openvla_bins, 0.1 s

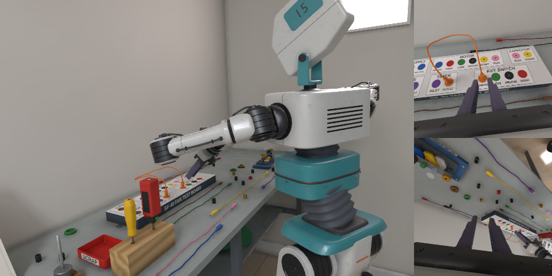R 322 -22 1507, -66 73 15, -3 17 -99, 30. L -71 163 1256, -54 69 48, 50 -20 84, 24. Base. Camera 1324, -6 -98 -17

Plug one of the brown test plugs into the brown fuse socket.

128 128 128 128 128 128 60 137 114 124 129 123 105 48 128 128 128
